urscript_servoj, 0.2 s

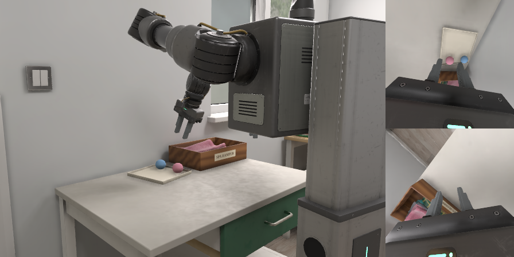R joints 91 36 -97 92 -83 -4 75, 569 -293 151, 8 -3 -100, -94 32 -9, 36. L joints 109 7 -115 115 -75 -12 125, 520 112 201, 39 13 -91, 86 30 41, 36. Torso joints 752. Base. Camera -578 690 410, 86 -49 -15, -50 -87 0
servoj([1.5937, 0.6291, -1.6903, 1.6019, -1.4459, -0.0747, 1.3029]) # right
rq_move(171) # right
servoj([1.9081, 0.1301, -2.0108, 2.0044, -1.3131, -0.2065, 2.1743]) # left
rq_move(172) # left
set_torso([0.752])
set_base([0.000, 0.000, 0.0000])

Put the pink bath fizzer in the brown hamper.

servoj([1.5943, 0.6270, -1.6901, 1.6022, -1.4472, -0.0751, 1.3055]) # right
servoj([1.9090, 0.1334, -2.0108, 2.0108, -1.3134, -0.2087, 2.1770]) # left
set_base([0.000, 0.000, 0.0916])
